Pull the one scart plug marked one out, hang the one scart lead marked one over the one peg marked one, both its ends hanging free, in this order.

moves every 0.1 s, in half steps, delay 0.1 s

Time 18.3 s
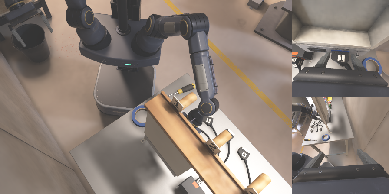C566 R405708403549562439419507442110e419670505 L543759312443571457440500580070e559683405

L500498503500500500460
L500498503500500500460
L500498503500500500460
hold
L500498503500500500460
L498498503500500500460
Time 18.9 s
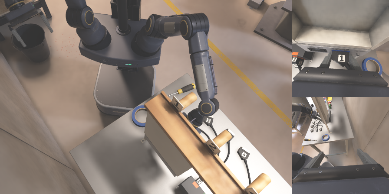C566 R405708403549562439419507442110e419670505 L543759312444571457440500580053e559683405

L497498505500500500490
L498498503500500500490
L498498503500502500490
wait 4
L503498510
L510498514
L515498520
L521498525
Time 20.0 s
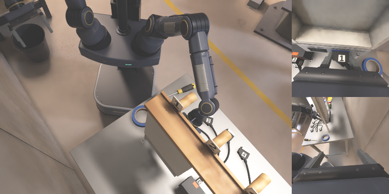C566 R405708403549562439419507442110e419670505 L543759312443570457440500580052e559683405

L530498534
L537498538504504498500
L531498532
L510498507
hold
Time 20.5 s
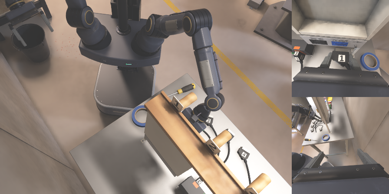C566 R405708404549562438419507442110e419671505 L549759318443571458441500580052e561682408

hold
hold
L500496503
hold
L499496502
hold
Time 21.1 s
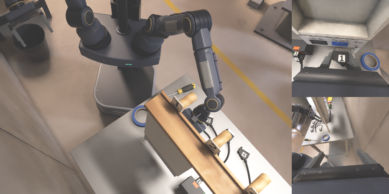C566 R405708403549562439419507442110e419670505 L548760317443571458441500581052e561682408

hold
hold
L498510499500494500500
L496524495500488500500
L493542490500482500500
